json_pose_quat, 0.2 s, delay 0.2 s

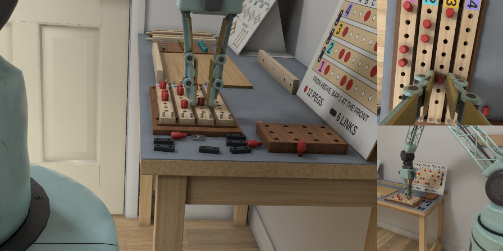R 743 -295 52, 0 0 -100, -1 -100 0, 24. Camera -285 -147 327, 94 -12 -32, -10 -99 6
{"arm": {"position": [0.743, -0.295, 0.052], "rotation": [0.000, -1.000, 0.004, 0.002], "gripper": 0.024}}

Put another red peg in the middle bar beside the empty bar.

{"arm": {"position": [0.733, -0.302, 0.073]}}
